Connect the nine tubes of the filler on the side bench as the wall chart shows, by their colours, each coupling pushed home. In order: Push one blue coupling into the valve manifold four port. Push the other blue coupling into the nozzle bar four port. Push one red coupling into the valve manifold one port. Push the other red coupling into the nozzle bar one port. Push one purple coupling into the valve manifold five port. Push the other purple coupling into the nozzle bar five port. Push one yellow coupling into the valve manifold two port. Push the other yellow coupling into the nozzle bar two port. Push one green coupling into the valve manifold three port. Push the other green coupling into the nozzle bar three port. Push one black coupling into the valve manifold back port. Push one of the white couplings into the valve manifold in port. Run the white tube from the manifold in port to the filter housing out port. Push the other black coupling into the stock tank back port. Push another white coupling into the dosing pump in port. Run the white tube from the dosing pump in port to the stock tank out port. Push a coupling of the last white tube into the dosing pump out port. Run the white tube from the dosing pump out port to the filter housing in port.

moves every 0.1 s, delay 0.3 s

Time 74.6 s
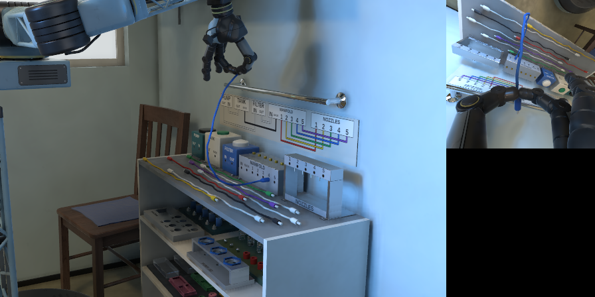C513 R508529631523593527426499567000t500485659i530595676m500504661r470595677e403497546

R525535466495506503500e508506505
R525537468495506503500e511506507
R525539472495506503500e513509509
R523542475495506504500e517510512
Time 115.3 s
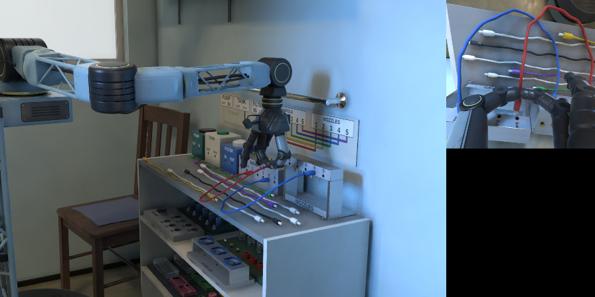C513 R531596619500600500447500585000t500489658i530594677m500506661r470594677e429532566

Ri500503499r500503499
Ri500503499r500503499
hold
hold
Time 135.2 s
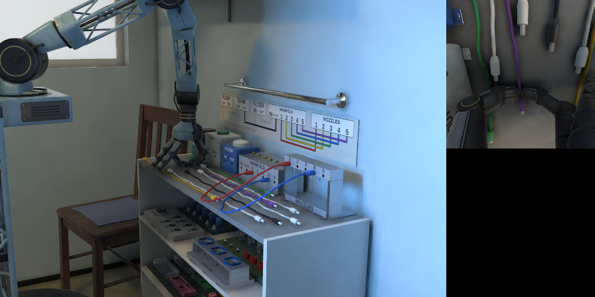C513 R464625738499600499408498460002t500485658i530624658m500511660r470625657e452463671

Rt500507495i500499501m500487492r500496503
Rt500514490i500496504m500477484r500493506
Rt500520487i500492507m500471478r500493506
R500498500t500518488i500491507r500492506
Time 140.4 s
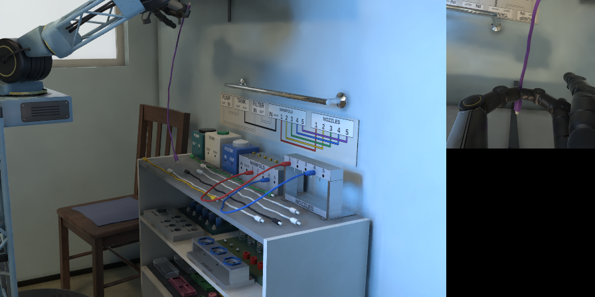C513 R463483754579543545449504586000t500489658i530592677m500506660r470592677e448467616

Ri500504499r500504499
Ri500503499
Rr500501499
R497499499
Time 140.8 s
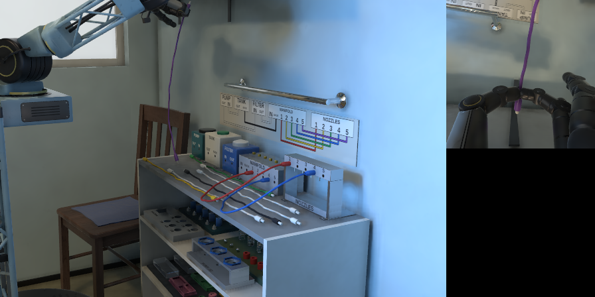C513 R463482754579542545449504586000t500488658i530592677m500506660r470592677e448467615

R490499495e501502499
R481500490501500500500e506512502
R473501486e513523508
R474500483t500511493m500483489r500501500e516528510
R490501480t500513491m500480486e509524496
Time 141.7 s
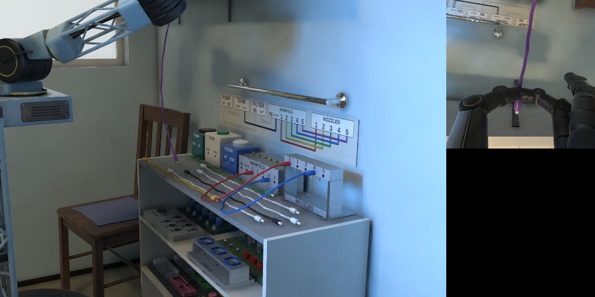C513 R452482746578542546449503586000t500489658i530594676m500506660r470595676e453478616

R526511467497501505500i500498501r500499501
R527516464494501509500t500511493i500501500m500482489r500501500
R528522462492500514500t500513491i500502499m500480486r500502499
R528526461491500517500t500515490m500477483
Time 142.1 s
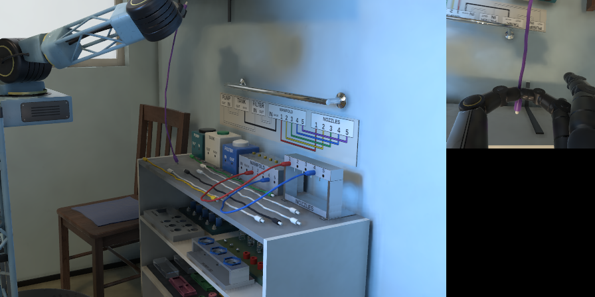C513 R462484733578544545449502586000t500489658i530593677m500506660r470593677e450488600

R527528462491501518500t500517489m500475481e490520479
R525530464490502518500t500518487m500472478e489510480
R524532465490502517500t500519487e482494476
R521533464492502515500e482496478
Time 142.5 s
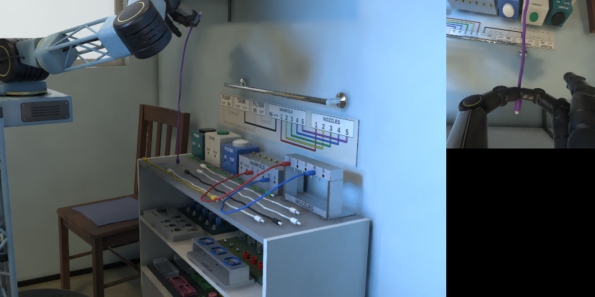C513 R473494716568562540448502586000t500489658i530594677m500506660r470594677e444499586

R519534464493503515500e489509484
R519537465495506515500
R517539466495507514500
R514540467496508513500e490510487
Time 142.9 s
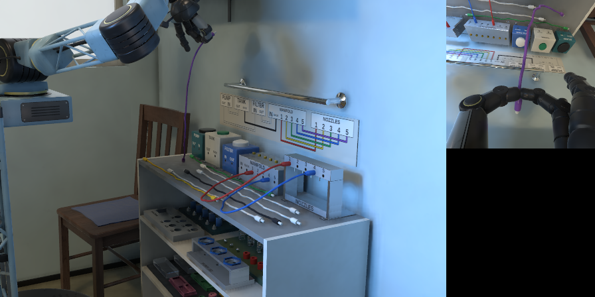C513 R483508700550581529450500587000t500489658i530594677m500506660r470594677e437501576

R514541468496508512500e486496486
R514542469495506511500e487498486
R513541469495504510500e493508492
R514543469495503510500e496516494
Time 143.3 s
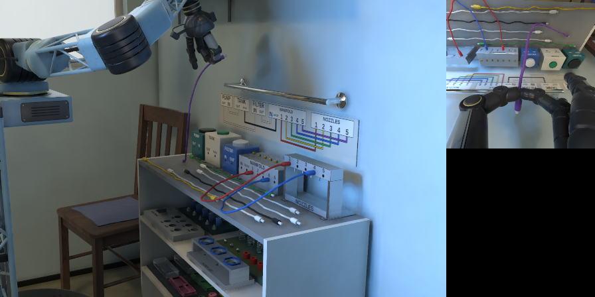C513 R490526685534592520459495591000t500489658i530594677m500506660r470594677e433508570

R514543469495501509500e496518494
R514542470495500508500e496518494
R515542470495500507500e497516496
R515544471495500506500t500518487
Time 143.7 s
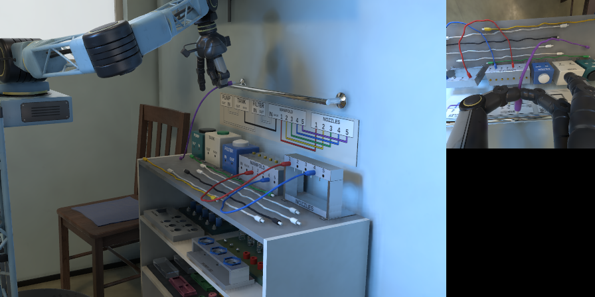C513 R495545671519597512466495594000t500489658i530594677m500506660r470594677e429511566

R514545472495500505500e497518496
R514544473496500504500
R514545474497499503500
R516545476498496502500e496524498
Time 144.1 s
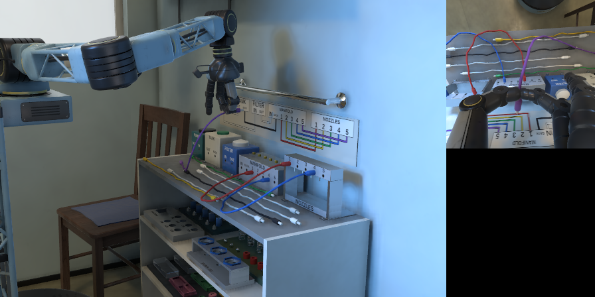C513 R501564657508600506466497594000t500489658i530594677m500506660r470594677e427518564

R517546478499494501500
R518548480499493501500
R519548482498492500500e502520504
R522548487499491500500e504522507
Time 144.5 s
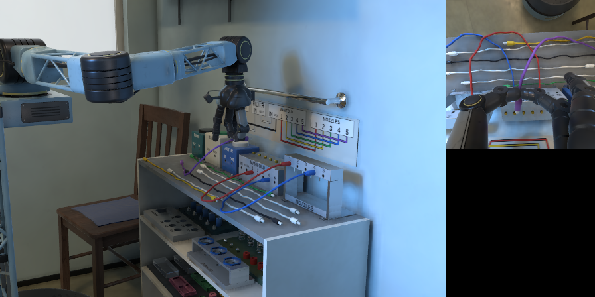C513 R507584646502600502463499593000t500489658i530594677m500506660r470594677e426528563

R522544492500492499500e507520510
R519532498500494499500e507515510
R514521501
R508509502
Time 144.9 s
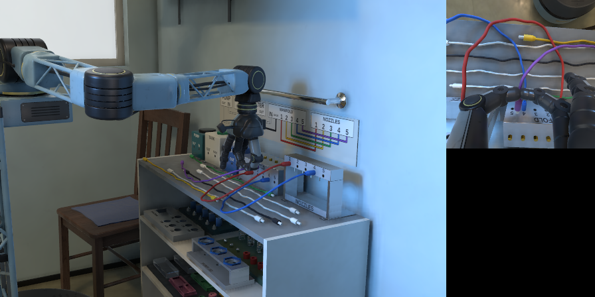C513 R515606638499600501452499588000t500489658i530594677m500506660r470594677e427537565

R502501501500499499500
Rt500516489m500474481
R500499500500500499500t500513491i500496501m500479485r500496501
R500500501t500510494i500495502m500484490r500494502
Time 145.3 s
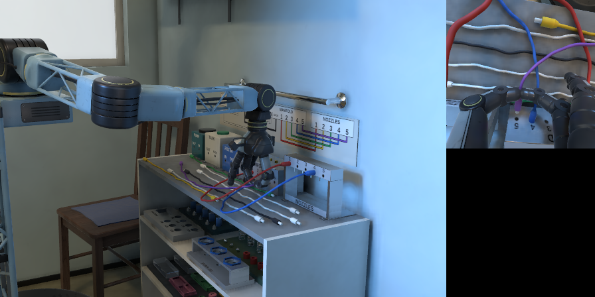C513 R522616637499600501448499585000t500489658i530594677m500506660r470594677e430542568

Rt500509495i500498501m500486492r500498501
R501500501i500501500r500502500
R503499502i500503499m500485491r500503499
R504499503r500502499
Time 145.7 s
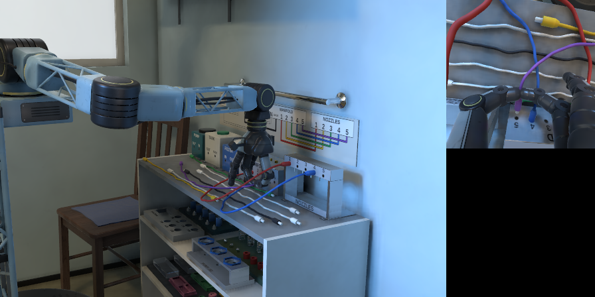C513 R522616637500600501447499585000t500489658i530591678m500507660r470590678e429542568

R504499503i500502499r500502499
R504499502
R504499502
R504499503
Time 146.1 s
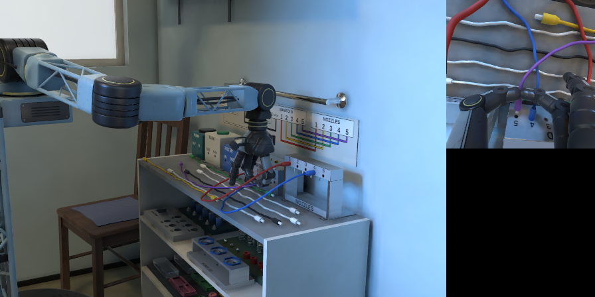C513 R523616638500600501447499585000t500489658i530592677m500507660r470592677e430541569

R503500502
R502501502
R502502501i500501500
R502502501
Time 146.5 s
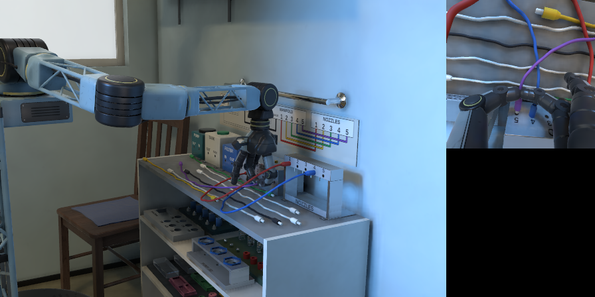C513 R525615639500600501447499585000t500489658i530594677m500507660r470594677e432541570

R501501501
R502501502
R502502502
R503502502t500510493m500483489
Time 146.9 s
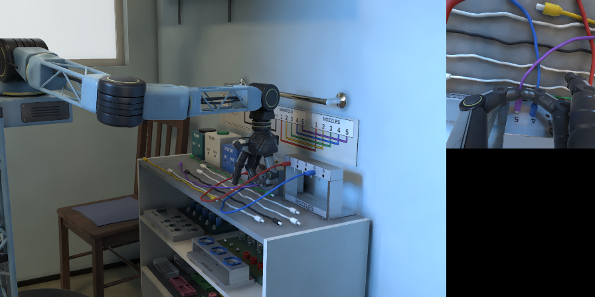C513 R526616639500600501447499585000t500489658i530595677m500507660r470594677e432541571

R503500502t500512492m500480487
R503499502t500514490m500478484
R504499502t500516489m500475482
R504499502t500518488m500473479
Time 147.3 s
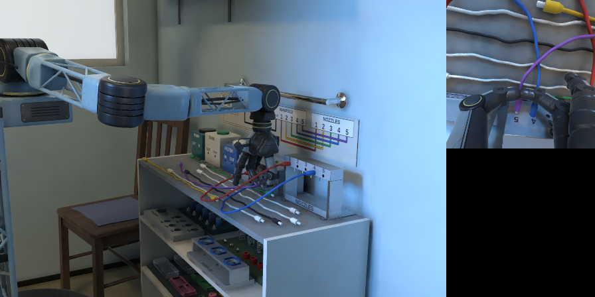C513 R526617640500600501447499585000t500489658i530595677m500507660r470594677e433542572

R504499503t500519487m500471478
R505499504
R506499505
R507499505
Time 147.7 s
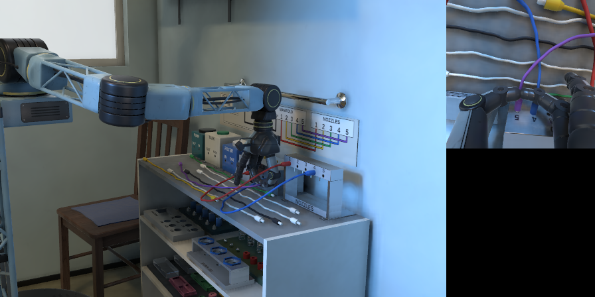C513 R527616640500600501447499585000t500489658i530595677m500507660r470594677e434541572

R507499506
R508499506
R507499506t500518487m500472478
R508499507t500517488i500500499m500473480r500501499
